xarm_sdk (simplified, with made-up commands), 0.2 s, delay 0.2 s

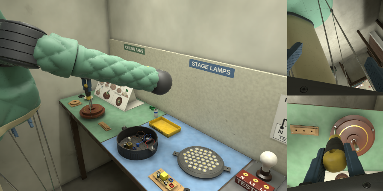R 520 -20 221, -2 0 -100, 8 100 0, 31. L 244 278 -8, -16 -65 -74, 51 -70 50, 110. Base. Camera -295 -895 679, 79 46 -41, 50 -87 -2
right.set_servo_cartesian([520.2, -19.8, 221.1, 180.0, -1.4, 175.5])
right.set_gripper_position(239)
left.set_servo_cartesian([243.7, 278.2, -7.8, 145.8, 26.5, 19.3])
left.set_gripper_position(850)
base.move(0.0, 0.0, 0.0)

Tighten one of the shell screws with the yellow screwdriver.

right.set_servo_cartesian([520.0, -19.5, 225.9, 180.0, -1.5, 228.4])
right.set_gripper_position(168)
left.set_servo_cartesian([243.8, 278.2, -7.8, 145.8, 26.4, 19.4])
base.move(-0.1, 0.0, 0.0)
